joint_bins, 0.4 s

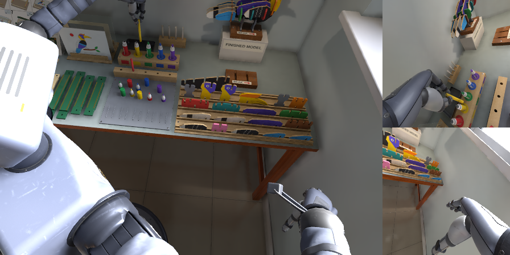R joints 2 127 -25 123 87 -20 39, 436 -427 995, 0 0 -100, 100 0 0, 96, tips 15 -12 123, 21 106 124, 4 106 125, -13 107 122, -28 104 102. L joints 66 59 -45 76 64 -74 13, 639 463 1019, 0 -1 -100, -100 -6 0, 0, tips 15 -36 124, 16 -56 126, 6 -43 69, -10 -41 61, -22 -40 55. Torso joints 672. Base. Camera 79 -320 1649, 44 34 -83, 69 -72 6

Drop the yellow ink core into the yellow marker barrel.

128 128 128 128 128 128 128 255 128 128 128 128 128 128 128 128 128 128 128 128 128 128 128 119 133 131 118 133 140 116 0 128 128 128 128 128 128 128 128 128 128 128 128 128 128 128 128 128 128 128
